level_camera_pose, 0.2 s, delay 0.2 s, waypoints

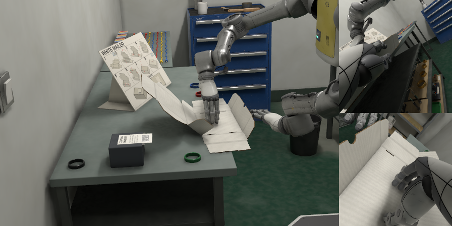R 134 680 1735, 0 100 -1, 3 -1 -100, 59, tips 12 13 134, 25 88 136, 6 88 136, -11 90 131. L 325 718 1595, -21 87 45, 37 50 -78, 40, tips 30 -105 101, 29 -155 104, 5 -167 109, -16 -150 111. Base. Camera 1580, -2 35 94, 100 6 0
R534670684500600499503499400059t500500500i500500500m500500500r500500500 L581680649479587545537550422040t500500500i500500500m500500500r500500500 B500500500

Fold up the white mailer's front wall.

R534672684500600501503501400060t500501500m500501500r500501500 L577676646484591539534542416039t500500501m499501501r495490488 B500501500
